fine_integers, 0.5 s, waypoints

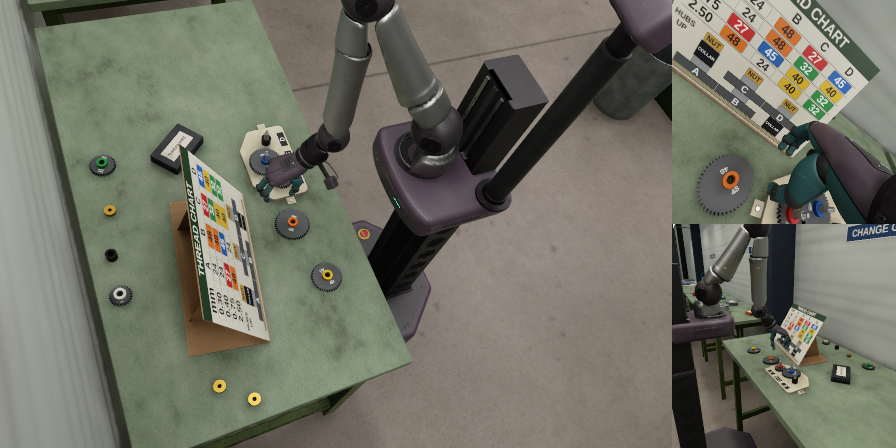R 377 -86 101, 0 0 -100, 100 -10 0, 49, tips 15 15 124, 24 79 125, 6 79 125, -10 40 66, -21 39 60. Base. Camera 717 567 1335, -32 -37 -87, -91 36 18
37687,-8550,10115,-23254,-21098,40,4863,1496,1504,12437,2419,7882,12538,621,7852,12550,-969,4036,6628,-2102,3899,5967,0,0,0

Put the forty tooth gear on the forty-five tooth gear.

34579,5794,8485,-15564,-27216,-41,4860,1501,1500,12438,2416,7888,12535,615,7840,12544,-974,4012,6624,-2160,3905,5966,-17,25,1
